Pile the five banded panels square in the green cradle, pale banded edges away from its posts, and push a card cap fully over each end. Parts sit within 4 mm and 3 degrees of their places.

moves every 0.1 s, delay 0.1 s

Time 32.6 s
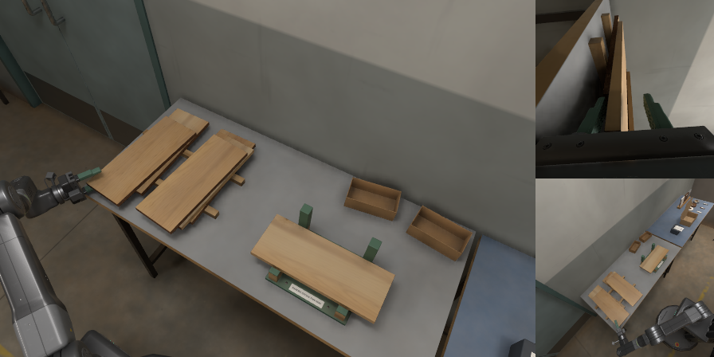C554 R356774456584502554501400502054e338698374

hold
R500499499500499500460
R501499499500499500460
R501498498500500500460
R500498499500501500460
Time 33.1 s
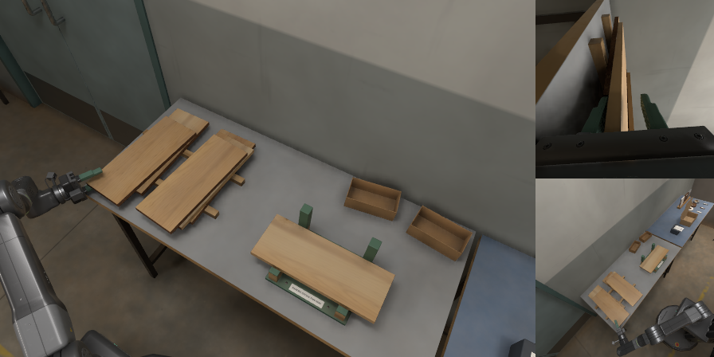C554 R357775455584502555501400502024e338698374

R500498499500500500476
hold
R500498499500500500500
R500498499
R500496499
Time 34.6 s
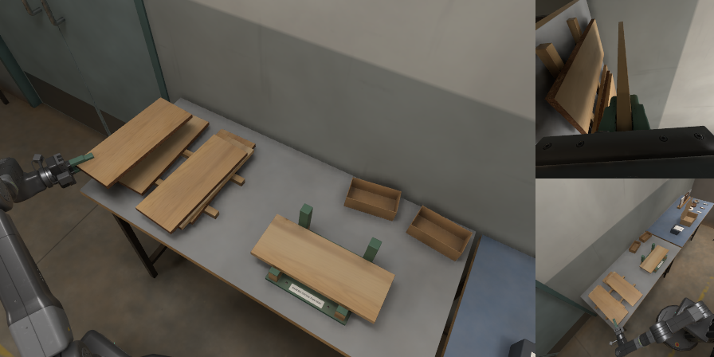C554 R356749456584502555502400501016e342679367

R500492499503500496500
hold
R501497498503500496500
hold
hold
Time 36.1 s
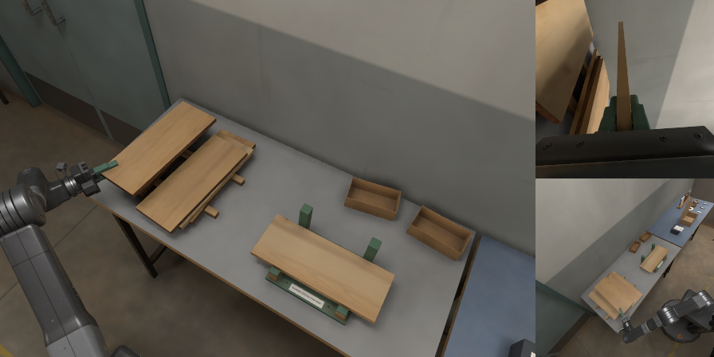C554 R383748444584500555500400500016e365679357

B508440500
B507446500
B506454500
B505464500
B504475500
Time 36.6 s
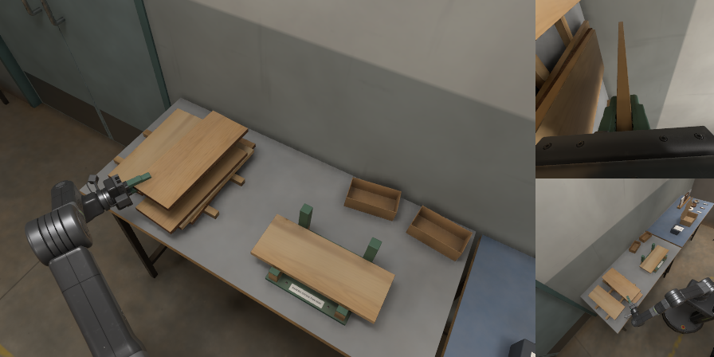C554 R410748432584500555500400500016e393680345

B502488500
hold
hold
R506497495503498497500 B500500500
R515495490503496497500
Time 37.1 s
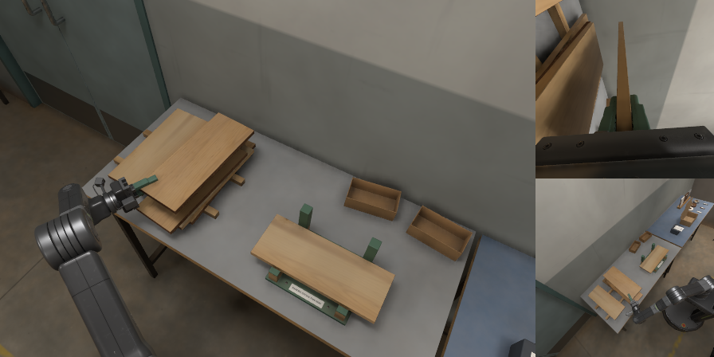C554 R414749430583500556500400500016e400679342

R524492484502494497500
R531491480502493496500
R540490474502490496500
R546489470502489497500
R548488468503488497500
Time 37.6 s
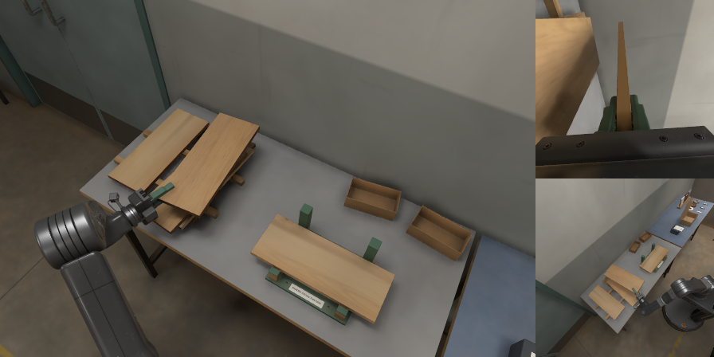C554 R433745419570500572500400501016e410662335

R548489468503488497500
R548491468502487497500
R548491468502487498500
R548491468504488498500
R548491468504488498500
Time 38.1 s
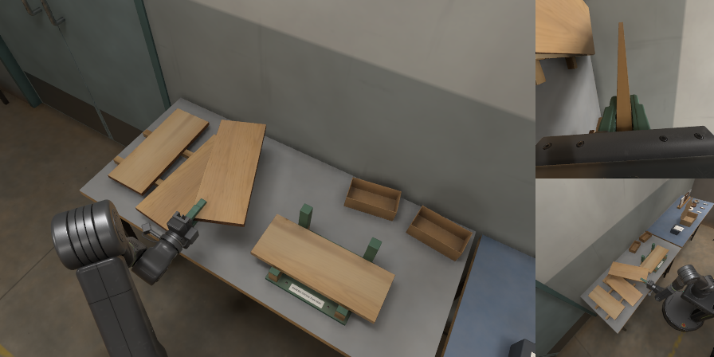C554 R459742402547500588499400501016e427650330

R548492468503487498500
R548493467503487498500
R547494468503487498500
R546495468503487499500
R544495469503488499500
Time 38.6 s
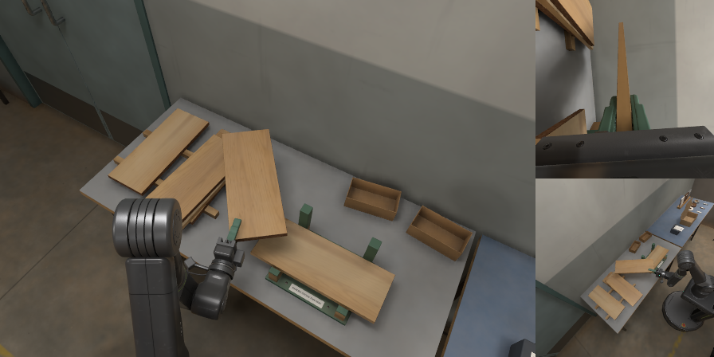C554 R485740385520501598498400501016e457649331

R541495471504489499500
R539496473504489499500
R540497473504489500500
R541496472504489500500
R542496471505488499500
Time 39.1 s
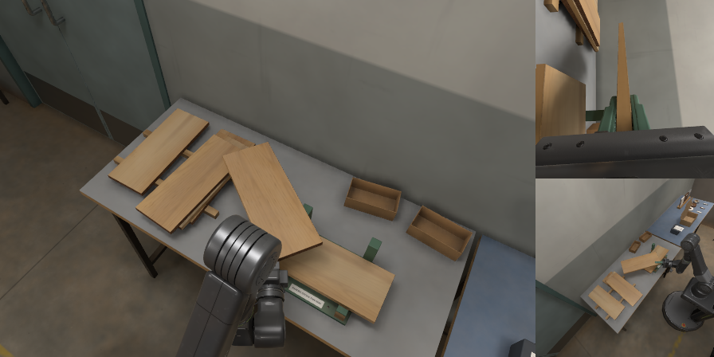C554 R504740371497502600498400502016e490649319

R543498470505488499500
R545499468504488500500
R547499467504487500500
R547500465504486500500
R547502465504486501500
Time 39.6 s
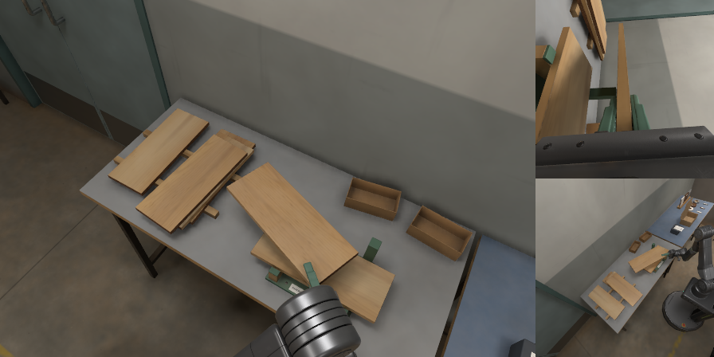C554 R531741351467502594496400501016e522654286

R546502466504487501500
R545502467504488501500
R539502471503489501500
R532501476503491501500
R523499484504494502500
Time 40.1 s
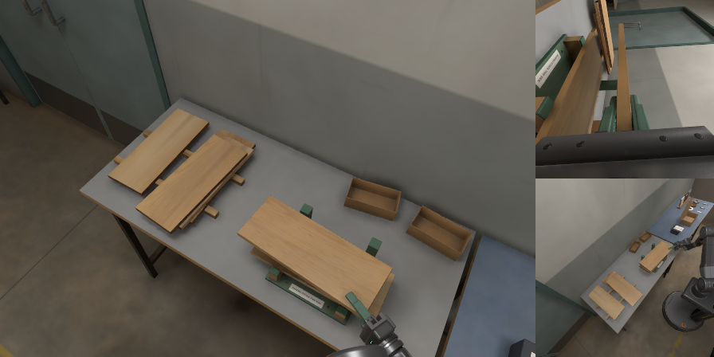C554 R554744333444504583496400502016e536667272

R514498491504497502500
R505497498
R500497501
R499497501504499504500
R499497500504499505500
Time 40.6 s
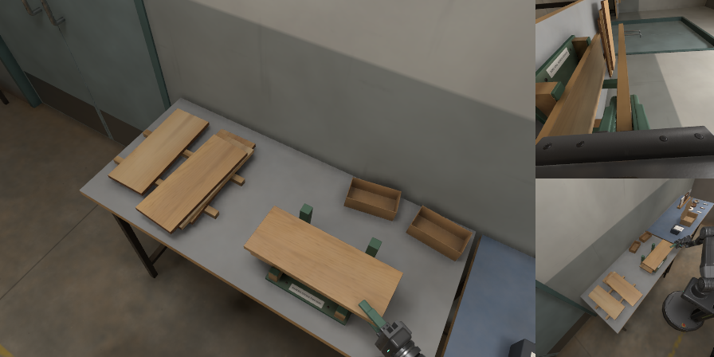C554 R558744331441503581496400501016e539670271

R498497500504499505500
hold
R498497500503500503500
hold
R499498500504500503500
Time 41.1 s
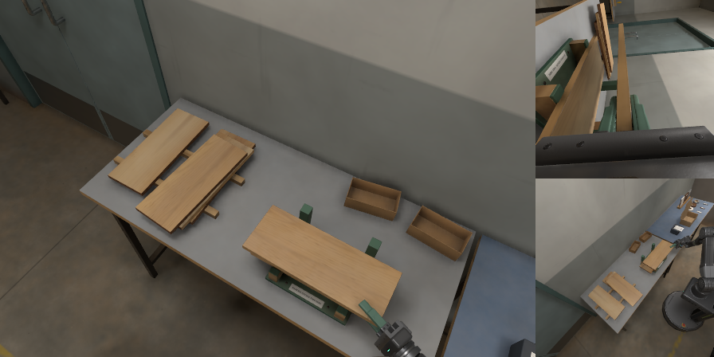C554 R558744331441501581499400501016e540671271

R498506500
R498518500503499503500
R498529500503499503500
R499535500
R498533501504500503500
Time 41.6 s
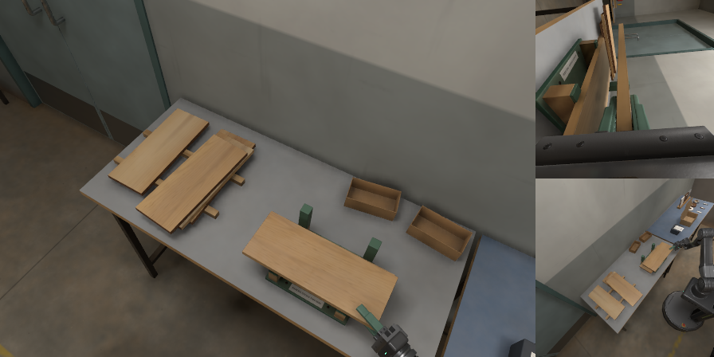C554 R558757331440500580500400500016e545681272

R498527500
R498518500
R498511500
R498505500
R499503500500500500516
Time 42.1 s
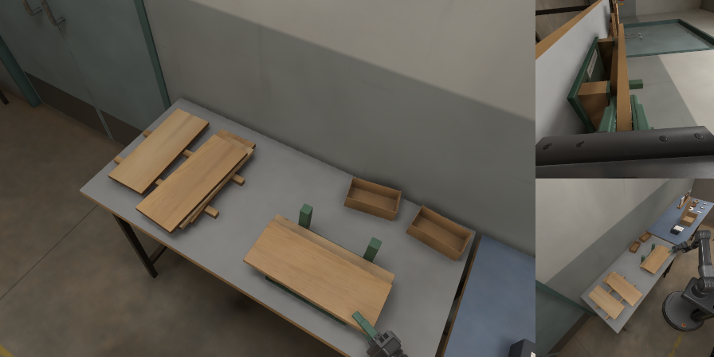C554 R558768331440500580500400500016e549689272

hold
hold
hold
hold
hold
hold
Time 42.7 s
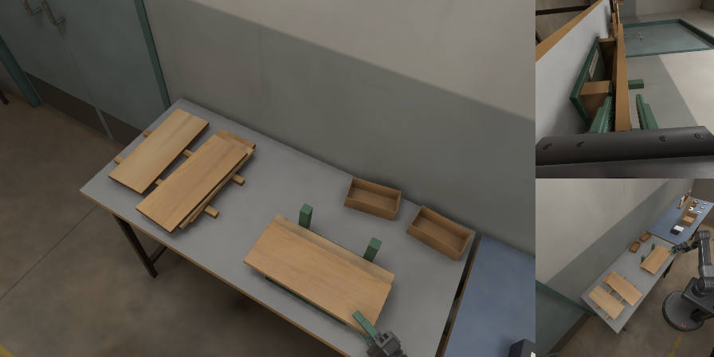C554 R558768331440500580500400500032e549690272

hold
R497499500
hold
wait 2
R494499492
R488499484
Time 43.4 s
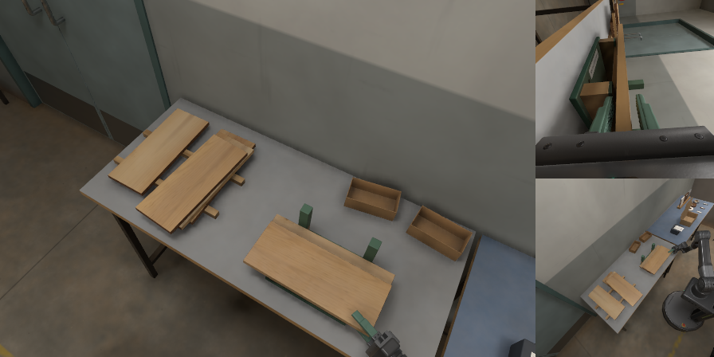C554 R557768331440500580500400500032e549689271

R479498480498500499500
R470497483496502498500
R461495499492504495500
R455493517488506492500
R453492526485507491500
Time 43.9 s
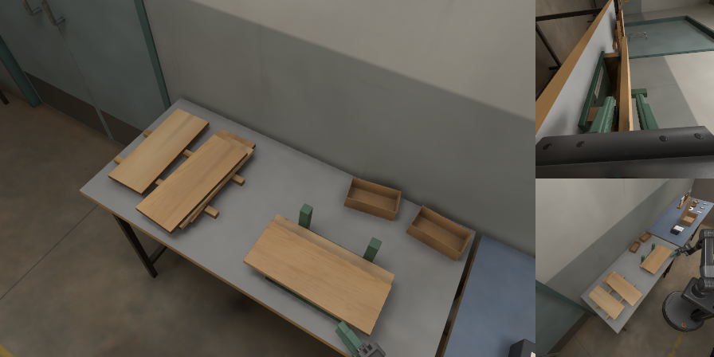C554 R545767325443507582497400506032e545679267

R455493526484508490500
R460494524484508490500
R465495522486507492500
R479497519491504495500
R493499516495502497500
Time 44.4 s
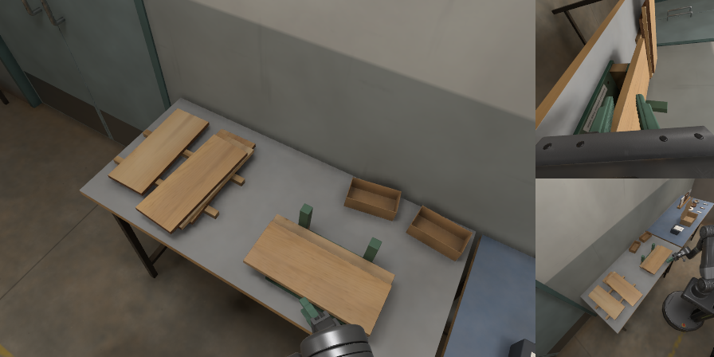C554 R521764340460540582483408536032e522653282

R504501515
R508500516
R510500518
R511499519
R510500517
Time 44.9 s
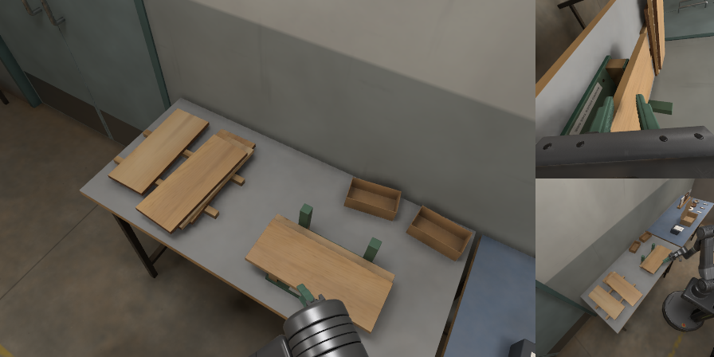C554 R524764349461543581482410539032e521654288

R508500514
R505499510
R503499506
hold
hold
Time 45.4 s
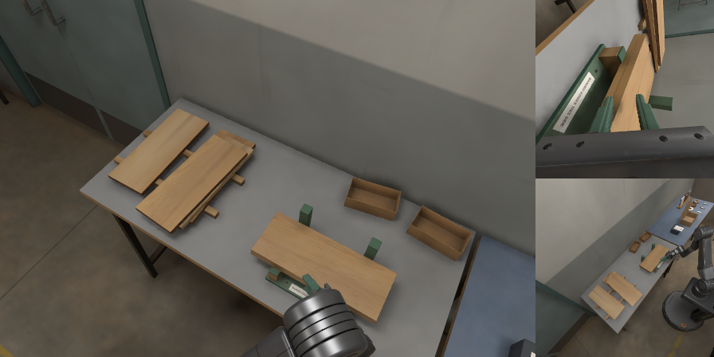C554 R527764354461543581482410540032e521655290

hold
R497497498
R492494495501501500500
R480489495503503501500
R469485499505505503500
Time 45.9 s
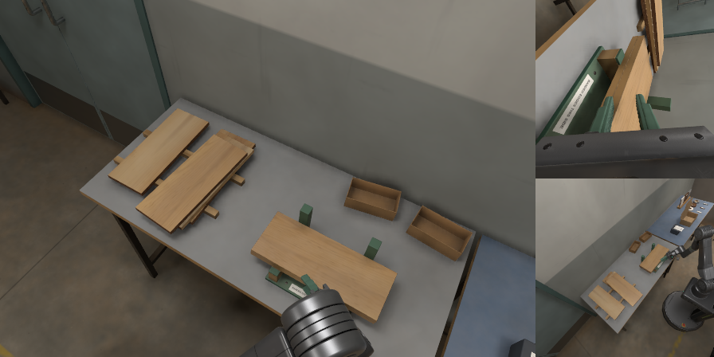C554 R524762352462541583484409538032e519652290

R457482510507507504500
R450481520509508504500
R447482524509508502500
R446483525508507499500
R446484525508505496500
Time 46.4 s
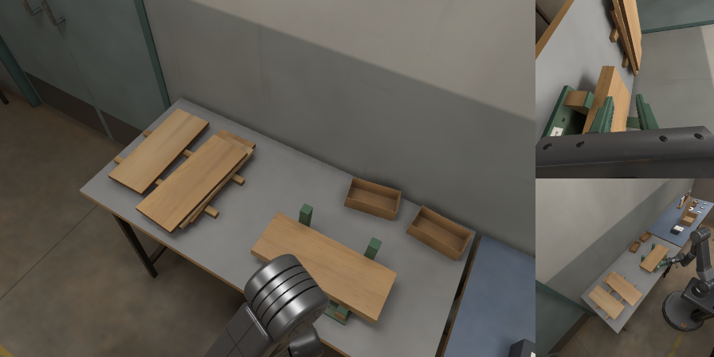C554 R498752362472527592492404526032e501647306

R445486525508503494500
R445487526508503492500
R445488526509502490500
R446491525509502489500
R447493524509503488500
